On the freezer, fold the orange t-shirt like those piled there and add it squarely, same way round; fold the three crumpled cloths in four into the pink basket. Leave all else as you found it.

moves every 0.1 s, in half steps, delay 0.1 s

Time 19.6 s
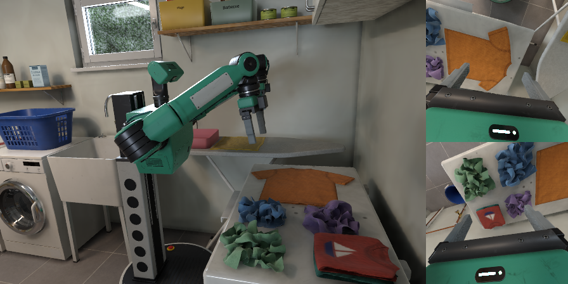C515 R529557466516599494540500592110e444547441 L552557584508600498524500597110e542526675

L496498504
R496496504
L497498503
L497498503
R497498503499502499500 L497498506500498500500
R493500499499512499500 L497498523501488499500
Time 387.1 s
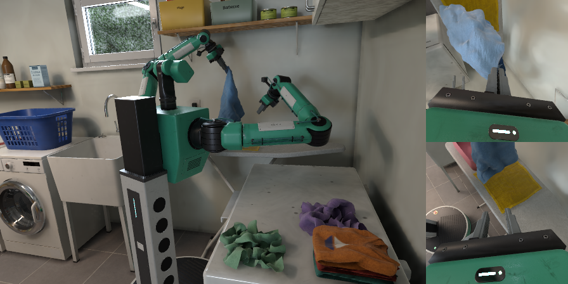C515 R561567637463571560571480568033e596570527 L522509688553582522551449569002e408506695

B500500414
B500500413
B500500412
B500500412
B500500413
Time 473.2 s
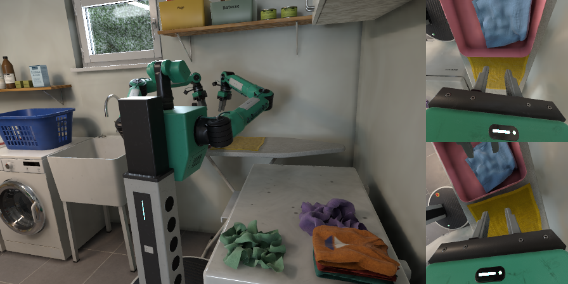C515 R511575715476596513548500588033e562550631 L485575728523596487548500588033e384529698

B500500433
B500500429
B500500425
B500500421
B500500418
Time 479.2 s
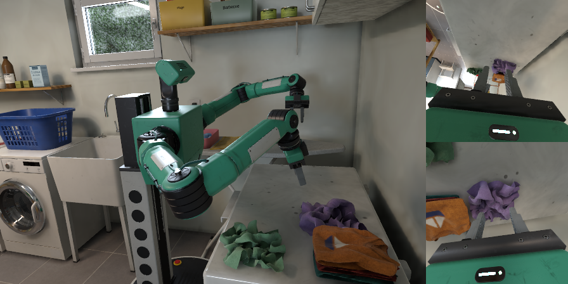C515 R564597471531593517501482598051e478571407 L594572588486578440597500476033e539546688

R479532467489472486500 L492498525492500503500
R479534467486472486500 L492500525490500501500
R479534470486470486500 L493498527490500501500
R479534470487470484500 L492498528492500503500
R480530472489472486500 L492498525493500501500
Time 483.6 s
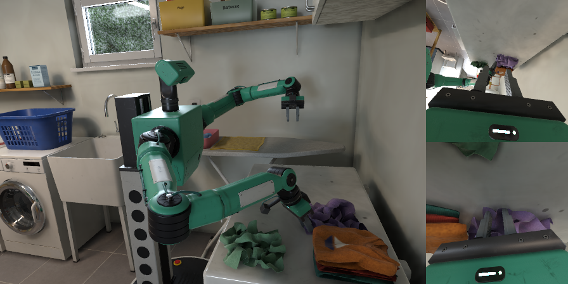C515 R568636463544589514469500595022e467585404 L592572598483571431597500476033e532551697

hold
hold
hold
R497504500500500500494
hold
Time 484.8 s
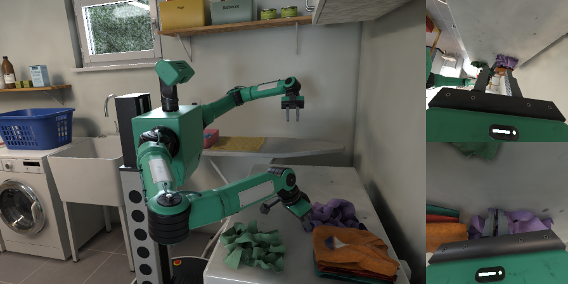C515 R568636464544589514469500595006e467586404 L592572598483571431597500476033e532551697

hold
hold
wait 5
R494488500
R493472501
R494460503
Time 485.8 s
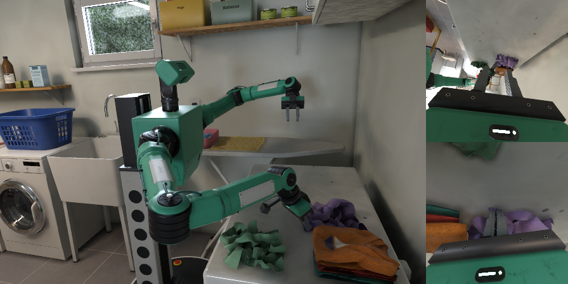C515 R568635464543589514469500595002e467585404 L592572598483571431597500476033e532551697

R493456504
R497448508506512506500
R501440513511524511500
R507438516514528514500e538474510
R507438516514530514500e540472511
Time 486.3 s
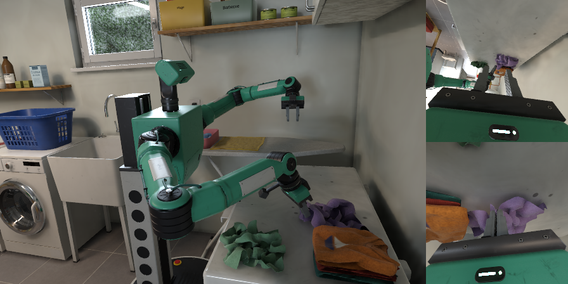C515 R568623465540590514477495597002e470582405 L592572598484571431597500476033e532551697

R506436517514530514500e537480511
R504436516514530514500e540480514
R507436516514530514500
R507438516513530516500
R506436517514530514500
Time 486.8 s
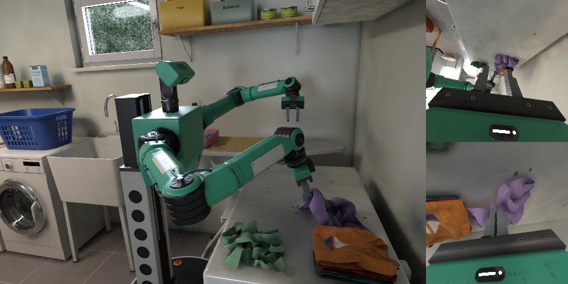C515 R570607469532593515505482598002e479575407 L592573598483571431597500476033e532552697

R506438517514530514500
R506438517514530514500
R506440517513530513500
R503450517510530513500
R501460518508530511500
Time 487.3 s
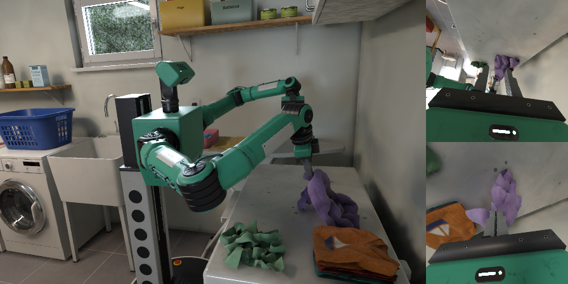C515 R572591474525595519534473590002e487569411 L592572598483571431597500476033e532552696

R500468520508532511500
R500468517507532513500
R499468518507532513500
R501468518507532513500
R500468520507532510500
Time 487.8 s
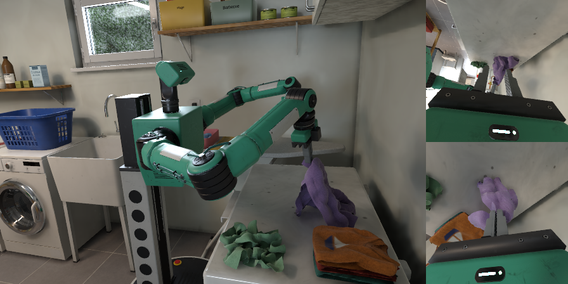C515 R573582478519596519561473574002e494564415 L592572598483571431597500476033e532552697

R499468518507530510500
R499468518508530511500
R499468518507532513500
R500468517507532513500
R500468520506532511500
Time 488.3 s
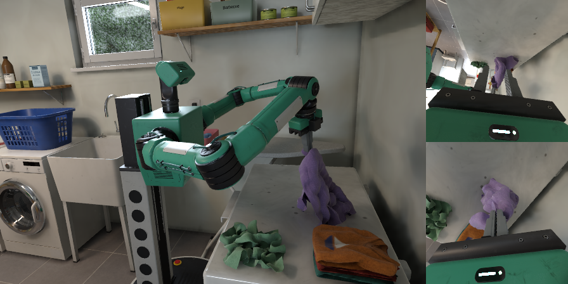C515 R573574483515597520582477552002e499559420 L592572598483571431597500476033e532552697

R500468520507532513500
R500468520508532511500
R500468517508532511500e516478516
R500470517507528510500e511474514
R497478511504518507500e507480510
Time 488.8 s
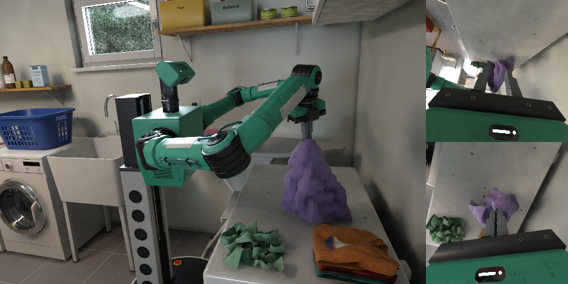C515 R574566488510597523596484524002e503554424 L592572598483570431597500476033e532552697

Re506498506
R499498499500502500500
hold
hold
hold
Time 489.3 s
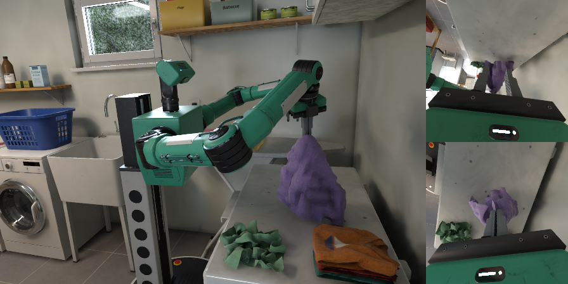C515 R574564490509597524598487516002e504551425 L592572598483570431597500476033e532552697

hold
hold
R499486507503512506500
R499474516506526508500
R499466521506532511500
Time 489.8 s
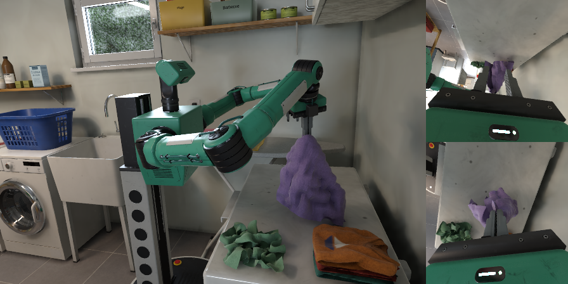C515 R574563490509597524598488513002e504551426 L592572598483571431597500476033e532552697

R499466521507532513500
R499468524508532511500
R499472527507534510500
R497472528507534510500
R496472530506534511500
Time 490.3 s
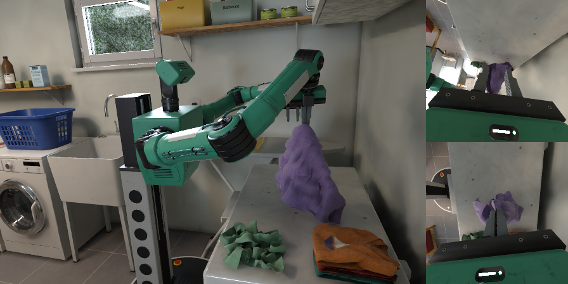C515 R575555497506596528599498483002e507546430 L592572598483571431597500476033e532552697

R496472530506534511500
R496472530507534510500
R497472531507534510500
R496470530507534510500
R496470530507534510500
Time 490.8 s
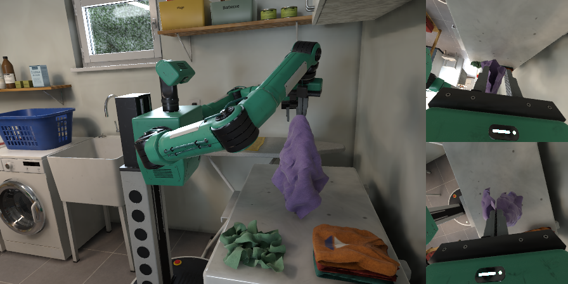C515 R574548505506595531588509454002e510541434 L592572598483570431597500476033e532552697

R497472528506534511500
R497472528506534511500
R497472531507534510500e506474520
R497472531506534508500e503472520
R497470528507534510500
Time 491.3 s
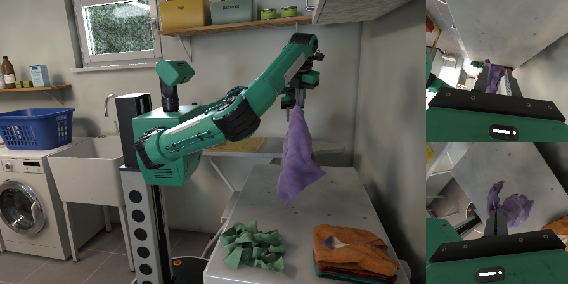C515 R574541513507594534569520430002e511535439 L592572598483570431597500476033e532551697

R497470528507534510500
R497472528507532510500
R497480525506530511500
R497486523507530513500
R497488523508530511500
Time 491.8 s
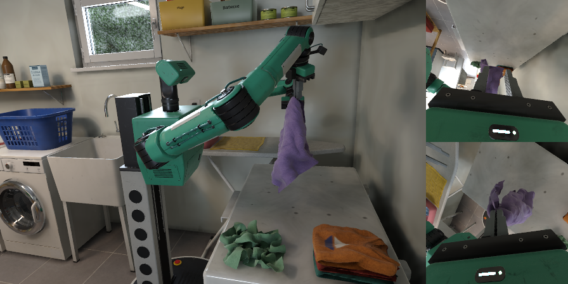C515 R574534521509593537543530415002e511529444 L592572598483570431597500476033e532551697

R499488521508530511500
R499488521508528511500
R499488524508528511500
R499488524508528511500
R499488521507528513500
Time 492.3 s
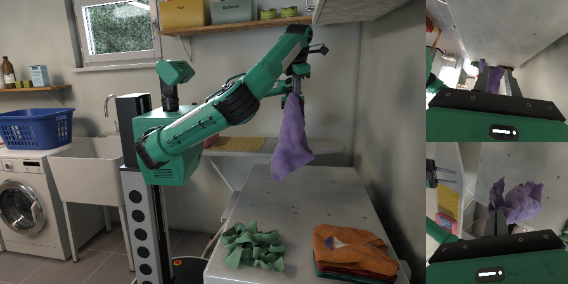C515 R575532527509591541516539409002e512526447 L592572598483570431597500476033e532551697

R499488521507530513500
R499490521508530511500
R497490523508528511500
R499488521508526511500
R499492513504518507500
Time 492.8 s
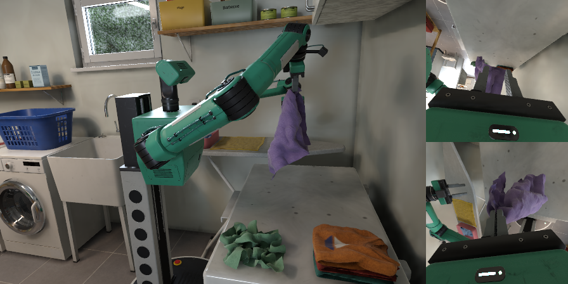C515 R575529533511589544487546412002e512523450 L592572598483570431597500476033e532551697

R497496503
hold
hold
hold
hold
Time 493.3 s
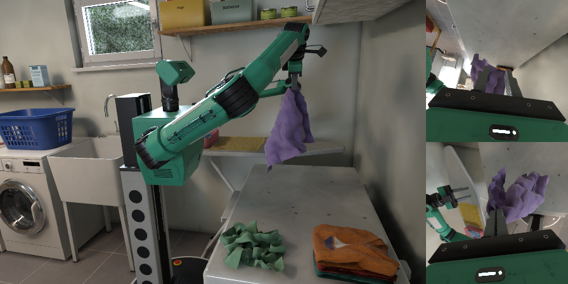C515 R575528535511589545479547414002e512522450 L592572598483570431597500476033e532551697

hold
R496498496
hold
hold
hold
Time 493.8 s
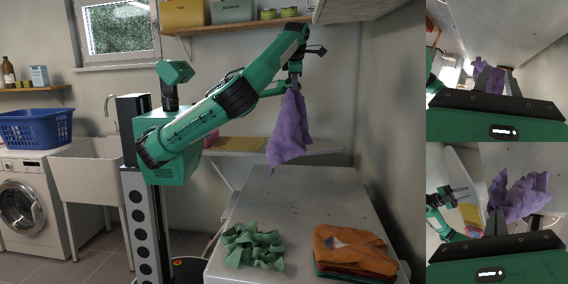C515 R575528535511589545479547414002e512522450 L592572598483570431597500476033e532551697

hold
hold
hold
hold
hold
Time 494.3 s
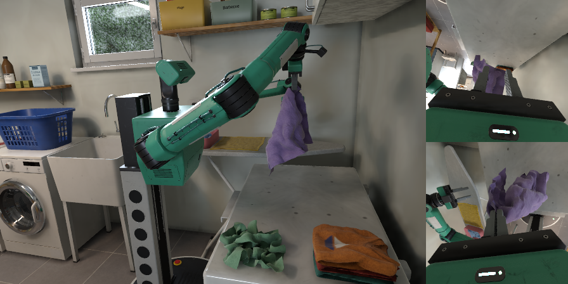C515 R575528535511589545479546414002e512522450 L592572598483570431597500476033e532551697

hold
hold
hold
hold
hold
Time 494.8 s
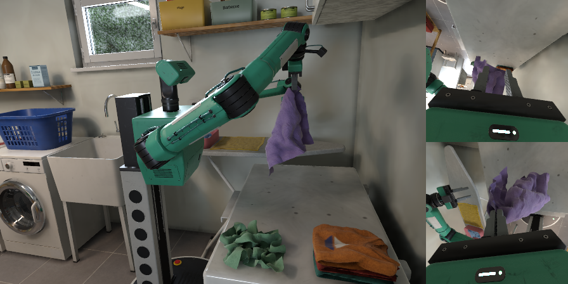C515 R575528535511589545479546414002e512522450 L592572598483570431597500476033e532551697

hold
hold
hold
hold
hold
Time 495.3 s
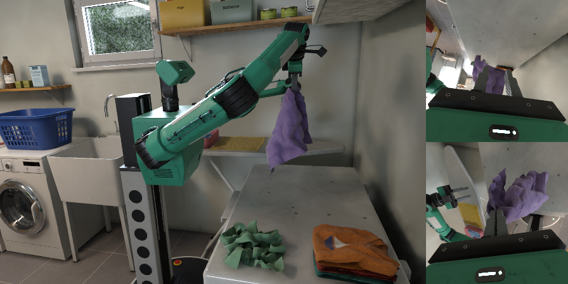C515 R575528535511589545479546414002e512522450 L592572598483570431597500476033e532551697

hold
hold
hold
hold
hold
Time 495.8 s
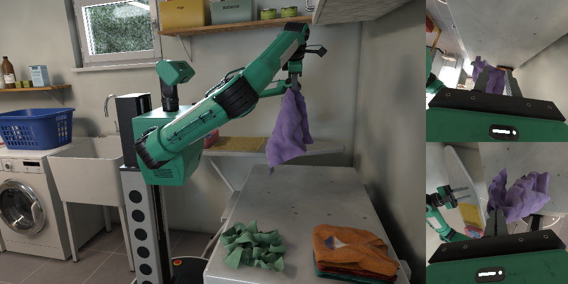C515 R575528535511589545479546414002e512522450 L592572598483570431597500476033e532551697

hold
hold
hold
hold
hold
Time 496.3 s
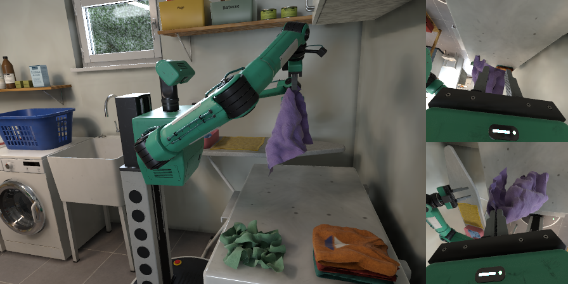C515 R575528535511589545479546414002e512522450 L592572598483570431597500476033e532551697

R493500499500488500500 L490500490499504501500
R487500499500478500500 L484502482494508503500
R486498497501472501500 L482504476492510503500
R486496497501472501500 L482504476492510503500
R486498497500472500500 L482504476493510504500
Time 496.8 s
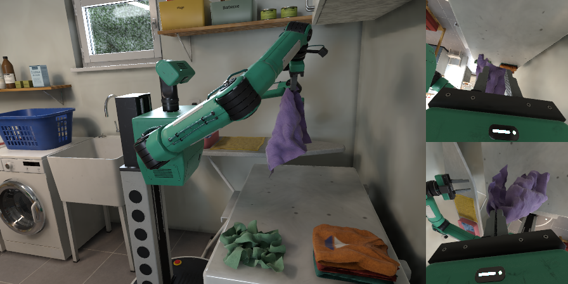C515 R574528535504588547493547412002e514524451 L589573594478567429596500471033e533552696

R486500497500472500500 L483504477493508504500
R486498497500472500500 L482502476492508503500
R484500499500472500500 L480502477492510503500
R486498497501472499500 L482502479492510503500
R486498497501470499500 L482504479493510504500
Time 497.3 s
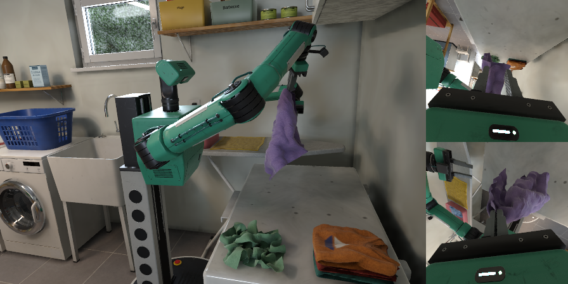C515 R571529535492588546515547413002e517526454 L585575589470561427593501463033e535555694

R486498497500470500500 L483504477493510504500
R486500497500472500500 L483504477492510503500
R487500496500472500500e510500516 L482504479492508503500
R486498494500472500500 L480504477492508503500
R484498496500472500500e506492517 L480502477493510504500
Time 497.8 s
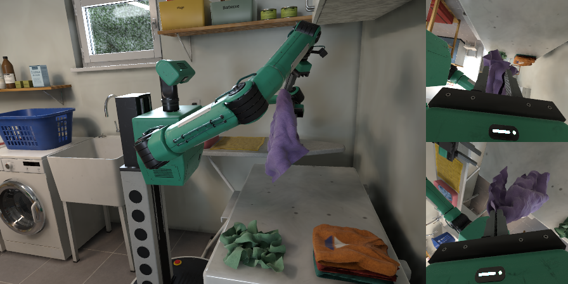C515 R568529534480588543537547420002e520528457 L581576584462555426589501455033e538557692

R486500497499472499500e500486517 L482502479493510504500
R487498496499472499500e497480517 L483504477492510503500e517520486
R486496494500472500500e497480517 L482504479492510503500e517526486
R484498496500472500500e497480517 L482504479492510503500e517526486
R487500496500472500500e496480518 L482504479493508504500e517522486
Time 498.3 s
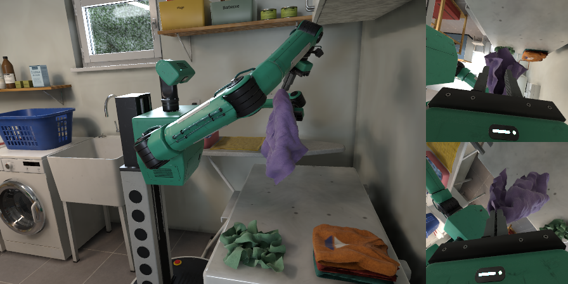C515 R565528533470588536556547432002e519524460 L577578578453548426585501447033e541561690

R487498496500472500500e497480520 L480504477493508504500e516524484
R487498496500474500500e497482520 L483502480492508503500e516522484
R490498496500482500500e499490513 L489500486494506503500e511516489
hold
L497498497
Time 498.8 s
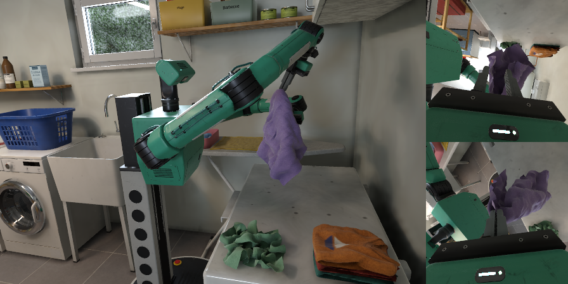C515 R563528533463588529569547445002e518519464 L574579574447542426581500442033e544566687

hold
hold
hold
hold
hold
